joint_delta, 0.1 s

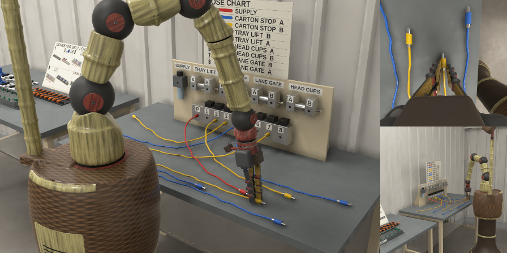R joints 52 20 47 94 -35 14 87, 310 -416 23, -4 -17 -98, -97 26 0, 14. Torso joints 340. Base. Camera -930 -726 805, 85 37 -38, 39 -92 -2

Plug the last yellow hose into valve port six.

R499499500501499505501486 B500500500
